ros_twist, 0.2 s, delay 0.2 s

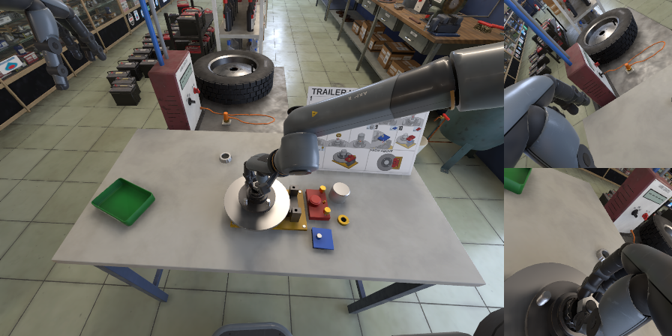R 487 -29 990, -1 1 -100, 80 60 0, 15, tips 16 32 123, 25 61 124, 6 65 124, -14 43 56. L 528 297 1316, 0 0 -100, -100 0 0, 96, tips 17 13 122, 29 -106 123, 6 -107 125, -18 -107 121. Head -2 49. Camera 127 -2 1479, 66 -3 -75, -4 -100 0

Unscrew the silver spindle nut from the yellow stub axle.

right_twist: {linear: {x: 0.001, y: 0.004, z: 0.009}, angular: {x: 0.00, y: 0.00, z: 0.00}}
right_gripper: {position: 0.000}
right_thumb: {thumb_x: 0.000, thumb_y: 0.000, thumb_z: 0.000}
right_index: {index_x: 0.000, index_y: 0.000, index_z: 0.000}
right_middle: {middle_x: 0.000, middle_y: 0.000, middle_z: 0.000}
right_ring: {ring_x: 0.000, ring_y: 0.000, ring_z: 0.000}
left_twist: {linear: {x: 0.000, y: 0.000, z: 0.000}, angular: {x: 0.00, y: 0.00, z: 0.00}}
left_gripper: {position: 0.096}
left_thumb: {thumb_x: 0.000, thumb_y: 0.000, thumb_z: 0.000}
left_index: {index_x: 0.000, index_y: 0.000, index_z: 0.000}
left_middle: {middle_x: 0.000, middle_y: 0.000, middle_z: 0.000}
left_ring: {ring_x: 0.000, ring_y: 0.000, ring_z: 0.000}
head: {pan: 0.00, tilt: 0.00}
